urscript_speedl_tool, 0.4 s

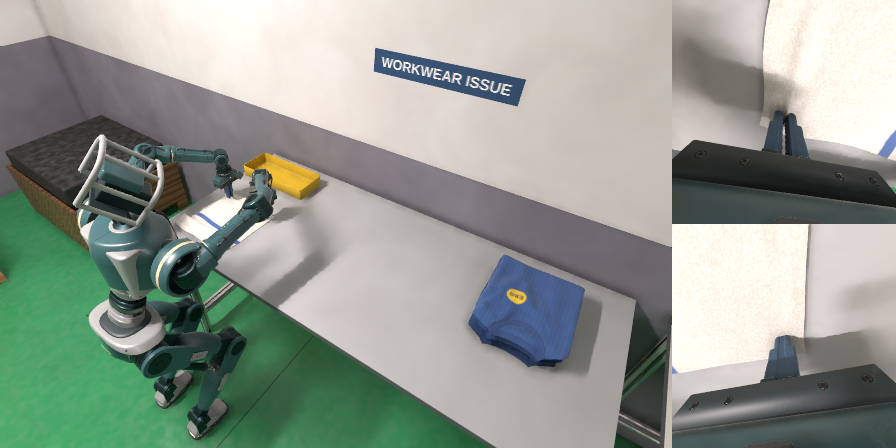R -310 1106 1325, -1 100 -2, 58 2 81, 0. L -506 1105 1479, 1 100 1, -58 1 -82, 6. Base. Camera 1923, 0 66 75, 100 0 0

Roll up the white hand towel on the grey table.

speedl(in_tool([0.000, -0.007, -0.020, 0.00, 0.00, 0.00]), a=5) # right
rq_move(195) # right
speedl(in_tool([0.000, 0.000, 0.000, 0.00, 0.00, 0.00]), a=5) # left
rq_move(238) # left
set_base([0.000, 0.000, 0.000])
